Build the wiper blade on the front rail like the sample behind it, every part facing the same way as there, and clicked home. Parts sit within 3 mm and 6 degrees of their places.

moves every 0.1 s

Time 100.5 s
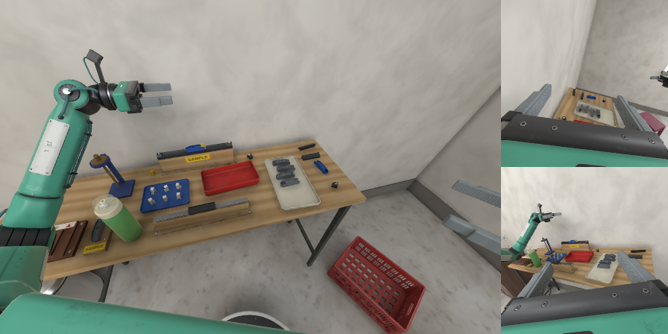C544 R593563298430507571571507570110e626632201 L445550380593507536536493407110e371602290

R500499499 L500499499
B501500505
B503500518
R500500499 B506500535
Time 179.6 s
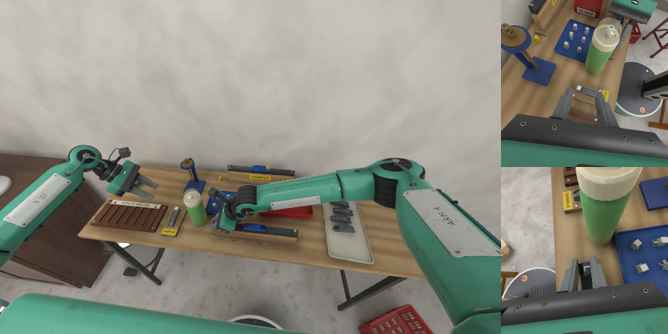C544 R468651332440579506508499600020e589578321 L417628349564576505509500400038e356601258

hold
R502512499
R502508499
R502505499
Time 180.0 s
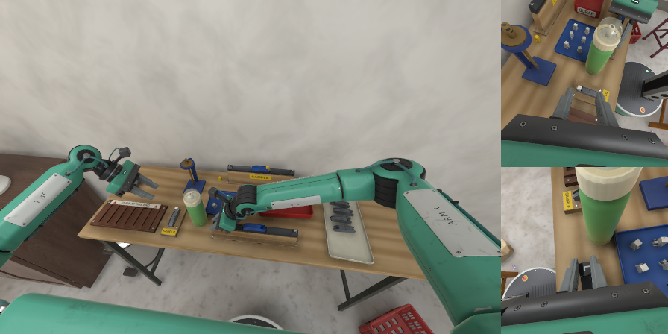C544 R468651332440580506509499600020e589578321 L417628349564576505509500400038e356601258

R502503499
R502502499
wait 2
R501499499500500500500
hold
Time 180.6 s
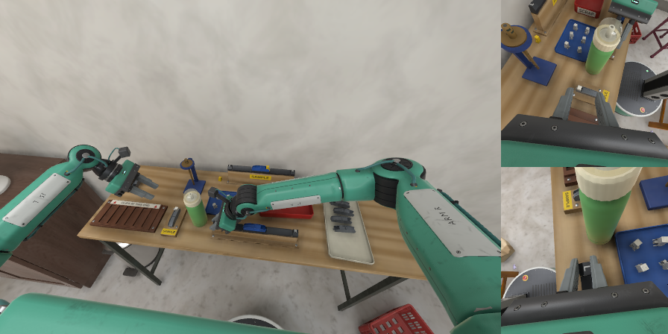C544 R468651332440580505509500600020e589578320 L417628349564576505509500400038e356600258

hold
hold
R501499499500500500512
hold
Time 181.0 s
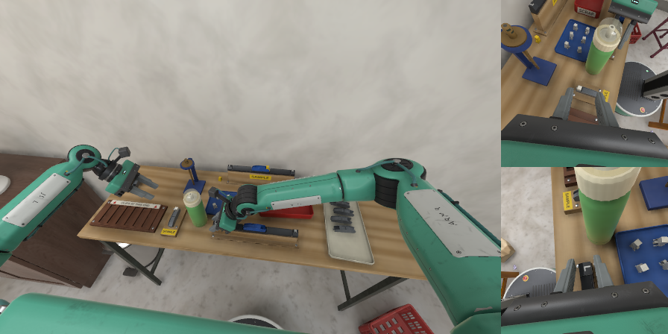C544 R468651332440579505509500600032e589578320 L417628349564576505509500400038e356600257

hold
hold
R501493499500500498500
R502478499
R507462502500495497500
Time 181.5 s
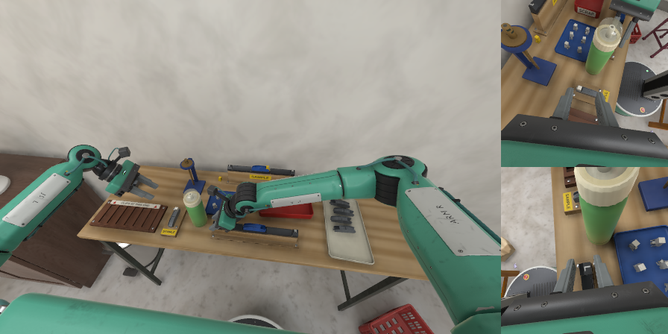C544 R469648332441581505509500600032e589576321 L417628349564576505509500400038e356600257

R517452508500485496500
R525449513501475495500
R530449516501469495500
R533450518501466495500
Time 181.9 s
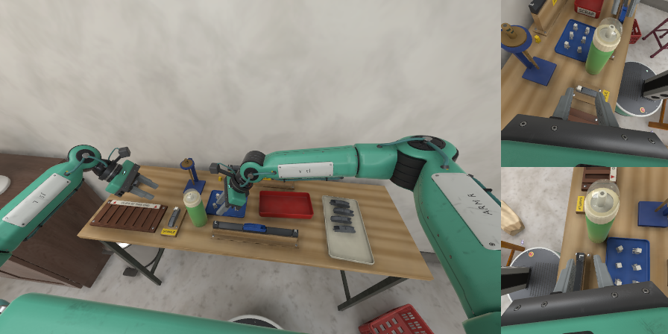C544 R477628337448585490478499598032e595562321 L417628349564576505509500400038e356600257

R535451519501464494500
R534455518502466494500
R529461515502471496500
R521472511502479497500
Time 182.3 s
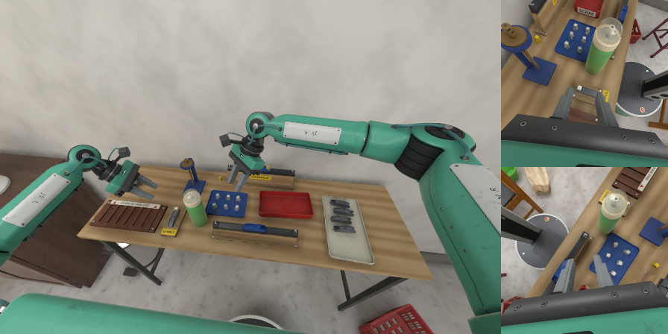C544 R490609344464589471437500577032e595555321 L417628349564576505509500400038e356600257

R512486505
R504496501500497499500
hold
hold
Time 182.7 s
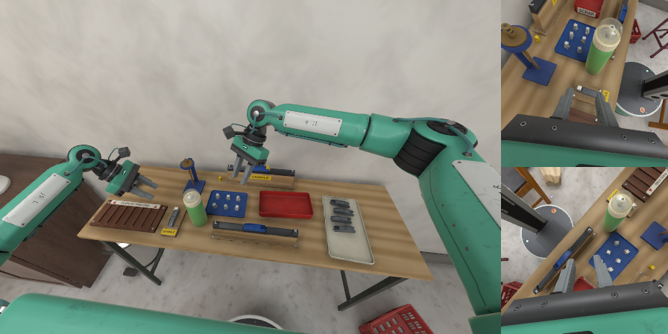C544 R493606346468589468430500571032e594554322 L417628349564576505509500400038e356600257

hold
R501499498
B500504500
B500512500
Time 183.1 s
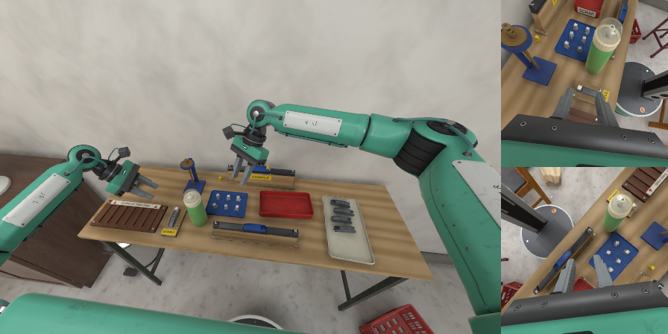C544 R493606346468589468430500571032e594554322 L417628349564577505509500400038e356600257

B500523500
B500534501
B500543501
B501551501
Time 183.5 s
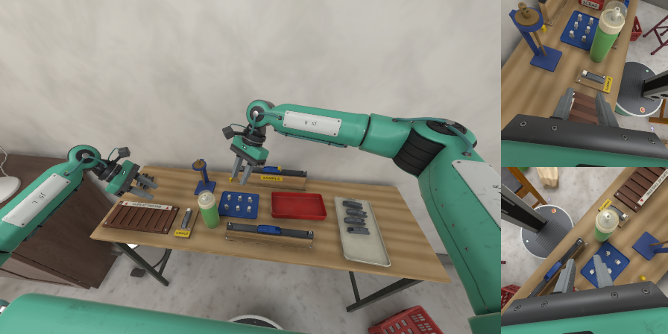C544 R493606346468589468430500571032e596554322 L417628349564576505509500400038e358600257

B501558501
B501563501
B500565501
B500566501
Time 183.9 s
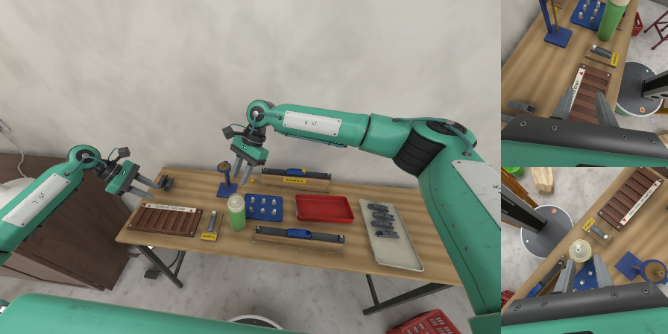C544 R493606346468589468430501571032e597554321 L417628349564576505509500400038e360600257

B500566501
B501564501
B500560501
B500554501
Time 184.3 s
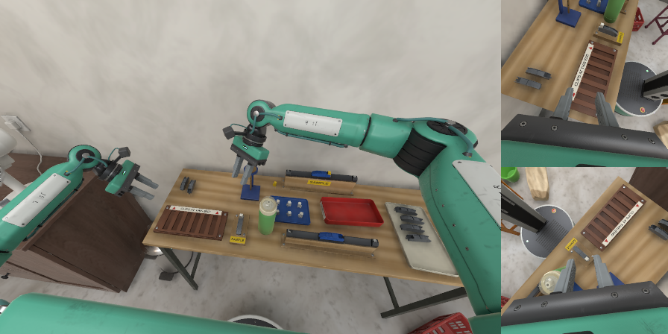C544 R493606346468589468430501571032e598554321 L418628349564576505509499400038e360600257

B500547501
B501539501
B500529501
B500518501
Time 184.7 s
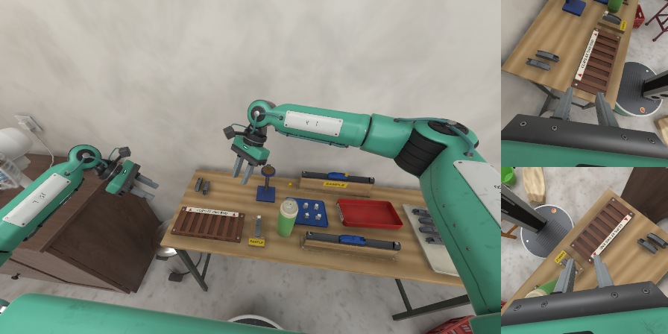C544 R494606346469589468430501571032e596554321 L418628349564576505508499400038e358600257

B500508500
hold
hold
hold
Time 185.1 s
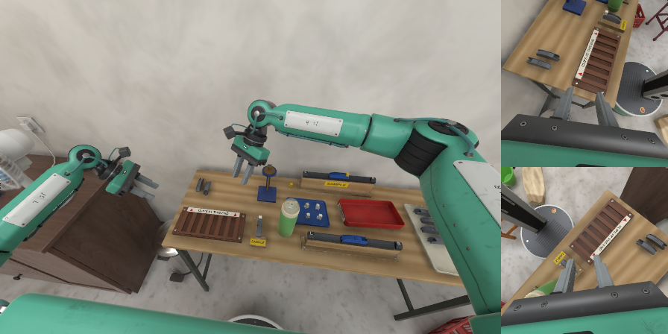C544 R493606346468589468430500571032e594554322 L417628349564577505508500400038e356600257

hold
hold
hold
hold
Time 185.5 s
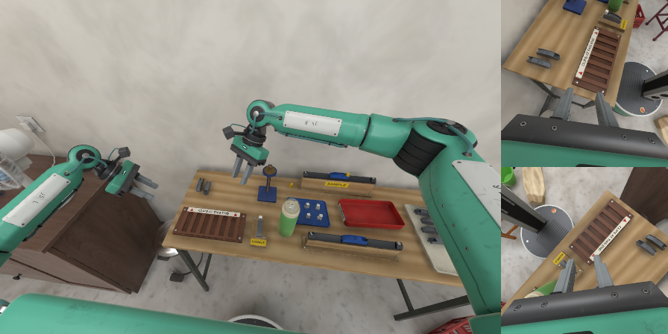C544 R493606346468589468430501571032e594554322 L417628349564576505509500400038e356600257

hold
hold
hold
R509498497501513499500
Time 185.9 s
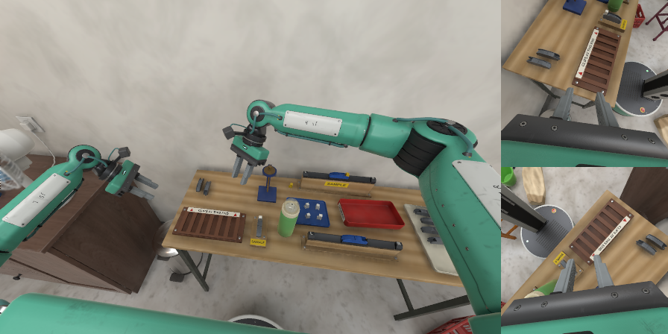C544 R493606346468589469431501572032e594554322 L417628349564576505509500400038e356600257

R519496496502526498500
R526494496502534498500
R527495496501537497500
R527496499501538497500
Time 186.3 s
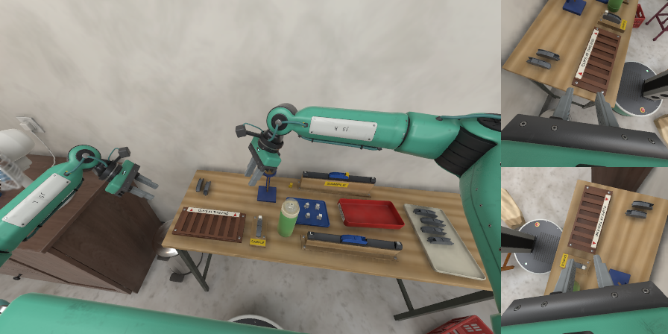C544 R503604345461591489474500596032e608548316 L417628349564576505509500400038e356600257

R526496503500538497500e526477484
R525496506500538496500
R525496508499538496500
R525497510499539497500
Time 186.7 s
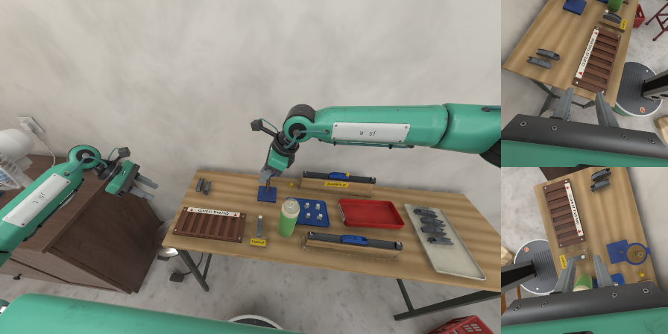C544 R513603348465593510528500596032e618538310 L417628349564576505509500400038e356600257

R525498512499539497500
R524498515498538497500
R523498517498538497500e496483498
R522499520497539497500e491484501
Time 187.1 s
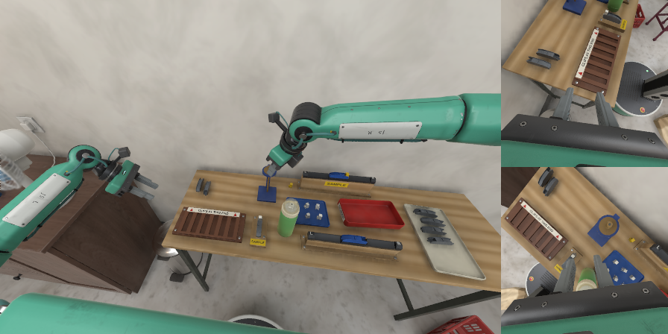C544 R523603355478595524574500567032e619531308 L417628349564576505509500400038e356600257

R521498521497539497500
R521499522497539498500
R521499523497538499500
R521500524497538499500
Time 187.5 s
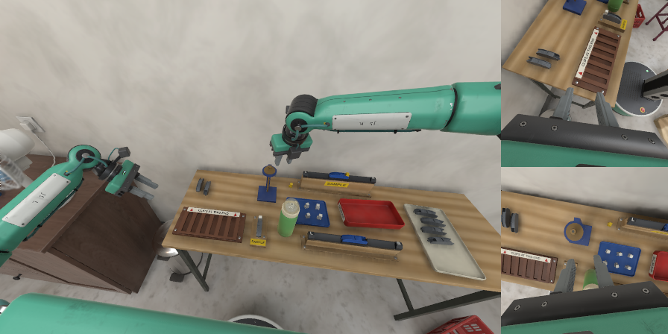C544 R531602366495596526598501518032e615527309 L417628349564576505509500400038e356600257

R520500524497538499500e483496508
R519500524497538500500e482497509
R519500523497538500500
R518503521497538501500
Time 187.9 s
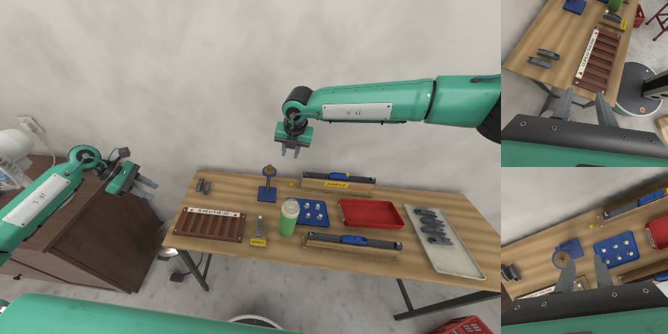C544 R538603376508597521593500463032e608526312 L417628349564576505509500400038e356600257

R517506520497538501500
R516509519497539502500
R514512517498538502500
R513517515499538502500
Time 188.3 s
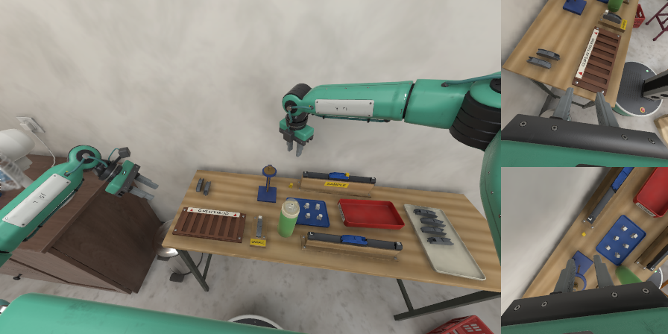C544 R544608384514598510560500420032e603530315 L417628349564576505509500400038e356600257

R511522513499538503500
R510528511499538503500e486519509
R507536508499538503500
R504545504500538503500
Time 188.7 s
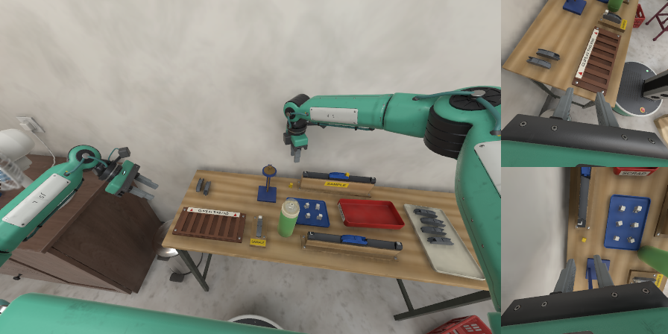C544 R547621389513599501508500400032e598538319 L417628349564576505509500400038e356600257

R502552500501537503500
R501548498501531503500
R500538498501524502500
R500520498501514501500
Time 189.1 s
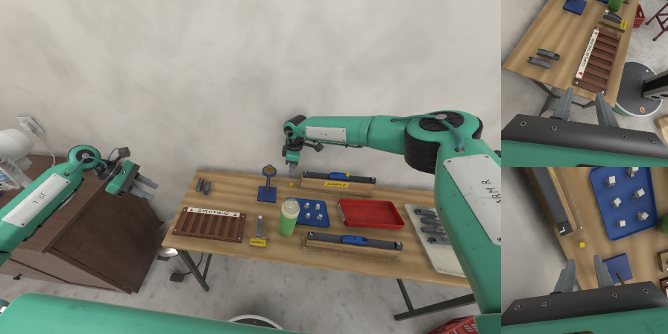C544 R547640389509600497468500405032e595550321 L417628349564576505509500400038e356600257

R500507498
hold
hold
R504513499
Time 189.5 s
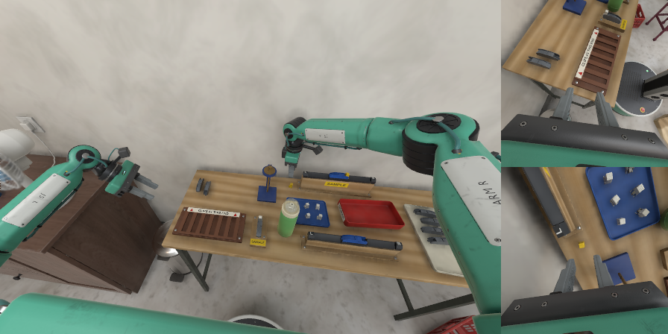C544 R547640389508600497466500406032e595551321 L417628349564576505509500400038e356600257

R507528500
R509537499
R508535500500499500500
R506528499
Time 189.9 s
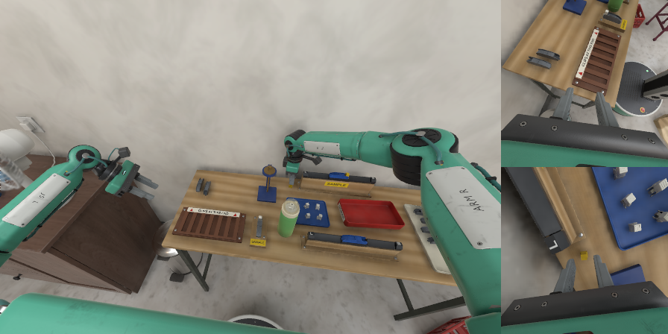C544 R550655389508600497467500406032e594559321 L417628349564576505509500400038e356600257

R503520498
R502515499
R501514499
R502514499
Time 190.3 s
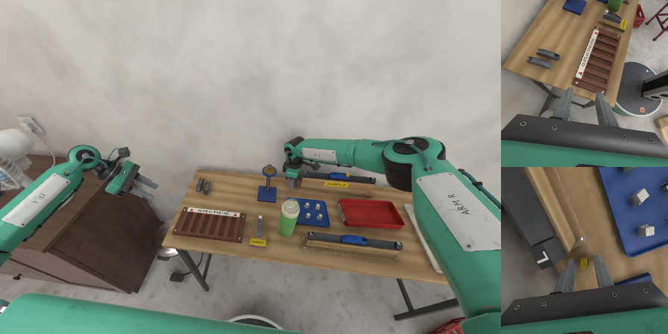C544 R551662390508600497467500406032e592565322 L417628349564576505509500400038e356600257

R501513498
R501507499
R501502499
hold
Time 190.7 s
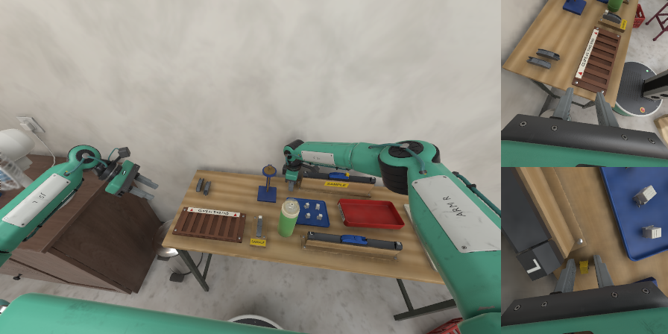C544 R551665390508600497467500406032e591567322 L417628349564576505509500400038e356600257

hold
R501493500500503500500
R500486500500506500500
R500486500500505501500
R500491498
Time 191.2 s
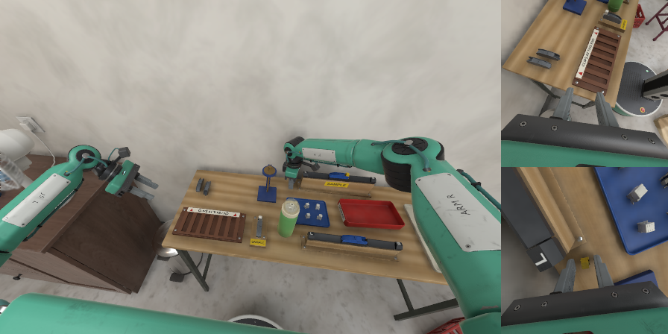C544 R551661390508600497462500408032e592565321 L417628349564576505509500400038e356600257

hold
hold
hold
R501499499500500500468
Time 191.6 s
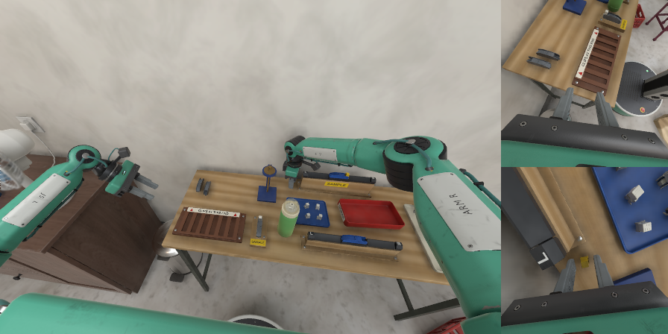C544 R551660390508600496461500408032e592564322 L417628349564576505509500400038e356600257

hold
hold
hold
R501496499
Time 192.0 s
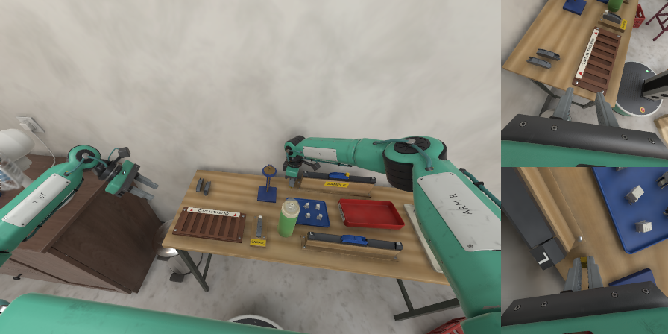C544 R551660390508600496461500408011e592564322 L417628349564576505509500400038e356600257

R501480499500499500500
R501463499500496500500
R502456497500484500500
R502461494500471500500
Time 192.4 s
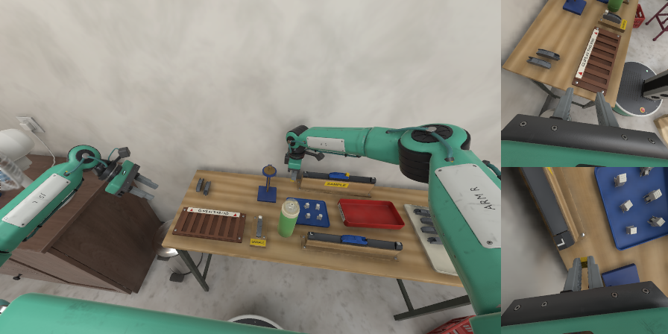C544 R551647389508600498476500403011e596557321 L417628349564576505509500400038e356600257

R504473489500463500500e514479495
R506485485500461500500
R507492482500460501500
R507494481500461501500
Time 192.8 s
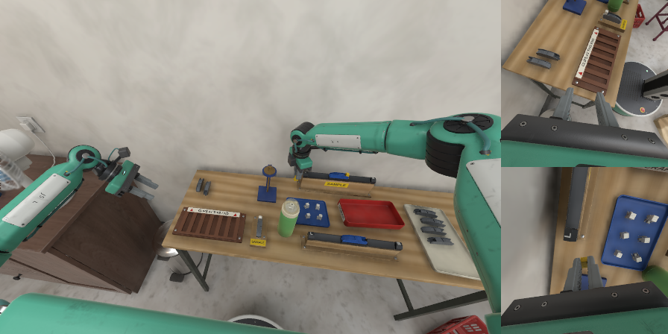C544 R553641383508600503532500405011e604549318 L417628349564576505509500400038e356600257

R507495480500461500500
R507496479500461500500
R507497478500460500500
R507496477500460501500
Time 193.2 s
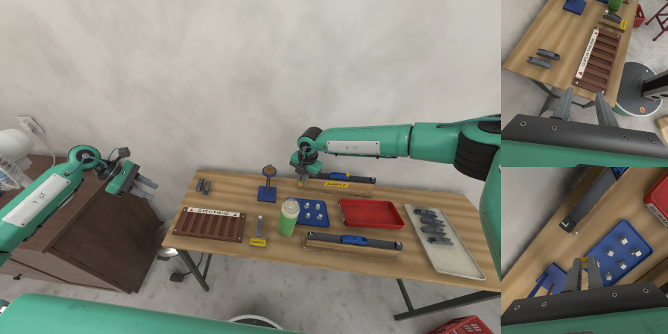C544 R556639375505600507578500438011e614547313 L417628349564576505509500400038e356600257

R507497476500461501500e520496488
R508497476500461500500e520495487
R508497475500460500500e519497487
R508497474499460500500e521498485
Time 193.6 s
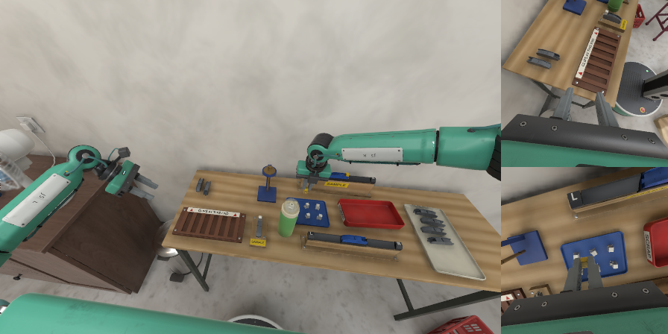C544 R559638365501600509600500490011e623544308 L417628349564576505509500400038e356600257

R509497472499461500500e520499485
R509497471500461500500e520498484
R509497468500460501500
R510497466500460501500
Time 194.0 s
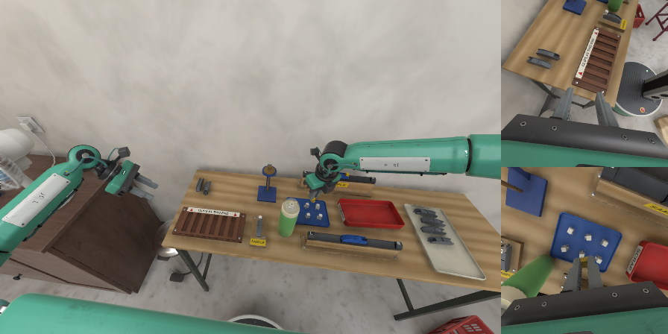C544 R562637353496600508589500546011e632543301 L417628349564576505509500400038e356600257

R512496464500461500500
R515496461500461500500
R520494456499461500500e526496470
R526494452499461500500e528495464
